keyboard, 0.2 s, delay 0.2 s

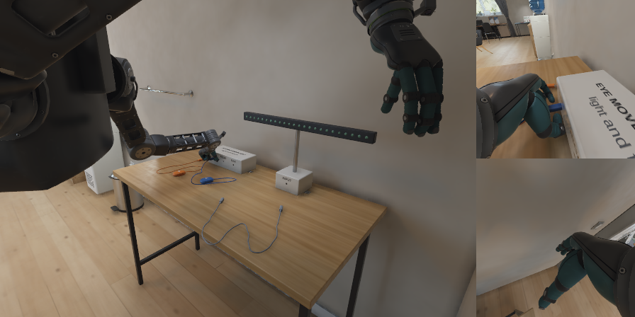R 267 75 411, 7 99 7, -2 7 -100, 96, tips 15 -12 123, 21 106 124, 4 106 125, -13 107 122. L -141 494 1335, 30 87 38, 79 0 -62, 16, tips 17 -26 107, 17 -69 108, 7 -44 69, -10 -40 63. Base. Camera 523, 0 34 94, 100 0 0

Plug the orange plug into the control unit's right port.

L> a28 r8 w13 i2 e5 l2 x3
